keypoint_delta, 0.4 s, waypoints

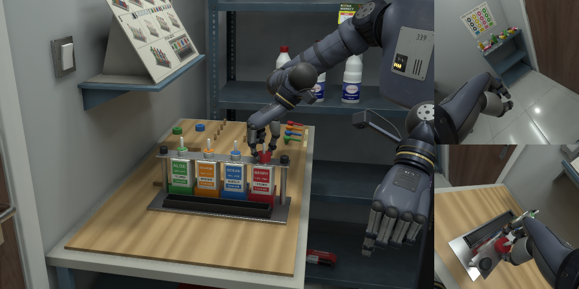R 114 452 1130, 0 100 1, -98 0 -19, 15, tips 3 24 125, 28 64 126, 7 45 69, -10 42 62, -21 41 56. L 234 408 624, -25 97 -3, 43 14 89, 0, tips 15 -37 124, 17 -57 126, 6 -44 74, -10 -40 66, -21 -39 60. Base. Camera 610, 0 35 94, 100 1 0

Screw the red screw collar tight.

R500499500490500498511500502t517513496i490489496m500500499r500500500l500500500 L500500500502500504499498496t500500500i500500500m500500500l501500500 B500500500
